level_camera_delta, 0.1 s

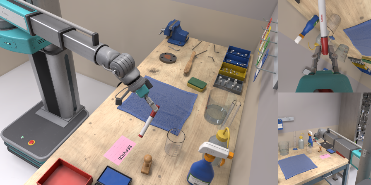R 93 563 571, 63 70 -35, -14 54 83, 19. Camera 767, 4 65 76, 100 -7 0

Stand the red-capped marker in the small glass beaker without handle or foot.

R541490483524508481481
